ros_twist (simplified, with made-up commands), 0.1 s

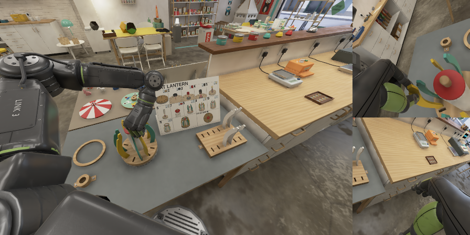R 351 -341 1196, 1 0 -100, 97 -25 1, 96, tips 15 -12 123, 21 106 124, 4 106 125, -13 107 122, -28 104 102. L 325 256 1015, -6 0 -100, 95 -29 -6, 0, tips 15 -39 124, 16 -54 126, 6 -45 63, -10 -43 56, -22 -42 51. Base. Head 17 46. Camera 99 23 1407, 67 21 -72, 30 -96 0

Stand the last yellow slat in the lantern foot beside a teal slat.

right_twist: {linear: {x: 0.000, y: 0.000, z: 0.000}, angular: {x: 0.00, y: 0.00, z: 0.00}}
right_gripper: {position: 0.096}
right_thumb: {thumb_x: 0.000, thumb_y: 0.000, thumb_z: 0.000}
right_index: {index_x: 0.000, index_y: 0.000, index_z: 0.000}
right_middle: {middle_x: 0.000, middle_y: 0.000, middle_z: 0.000}
right_ring: {ring_x: 0.000, ring_y: 0.000, ring_z: 0.000}
right_little: {little_x: 0.000, little_y: 0.000, little_z: 0.000}
left_twist: {linear: {x: 0.016, y: -0.009, z: -0.014}, angular: {x: 0.00, y: 0.00, z: 0.00}}
left_gripper: {position: 0.000}
left_thumb: {thumb_x: 0.000, thumb_y: 0.000, thumb_z: 0.000}
left_index: {index_x: 0.000, index_y: 0.000, index_z: 0.000}
left_middle: {middle_x: 0.000, middle_y: 0.000, middle_z: 0.000}
left_ring: {ring_x: 0.000, ring_y: 0.000, ring_z: 0.000}
left_little: {little_x: 0.000, little_y: 0.000, little_z: 0.000}
cmd_vel: {linear: {x: 0.000, y: 0.000}, angular: {z: 0.00}}
head: {pan: 0.00, tilt: 0.00}
